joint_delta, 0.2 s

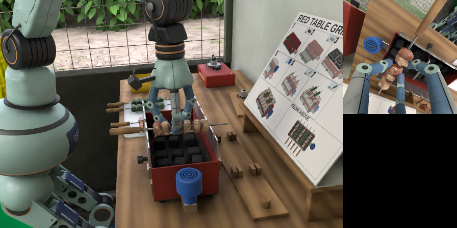R joints 46 25 93 6 55 -139, 353 -379 184, 0 -4 -100, 1 100 -4, 31, tips 0 -27 147, 18 12 145, -17 12 146. Torso joints 252. Base. Camera 279 -1024 507, 10 90 -42, 99 -13 -5

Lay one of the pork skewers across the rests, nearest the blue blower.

R499509509505481493485t500505498i499497499m501497499
